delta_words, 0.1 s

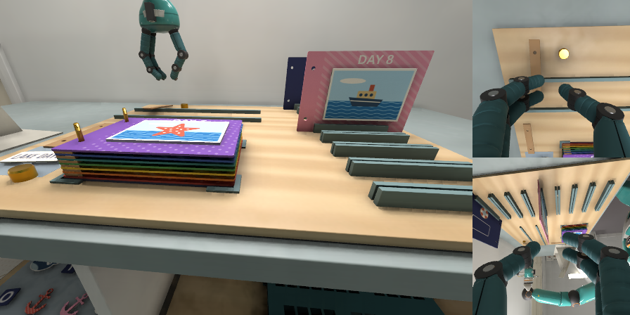R 342 -104 288, -70 71 9, -14 -1 -99, 28, tips 0 -23 146, 12 22 146, -12 22 146. L -172 15 528, 0 100 0, 99 0 -17, 18, tips 0 18 145, 12 -17 146, -12 -17 146. Base. Head 13 25. Camera 897, 0 42 91, 100 0 0

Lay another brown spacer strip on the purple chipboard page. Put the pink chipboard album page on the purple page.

R left 22 down 31 away 18 ccw 3 open 1t500500500i500500500m500500500 L left 29 near 7 ccw 3 open 1i500500500m500500500 B500500500
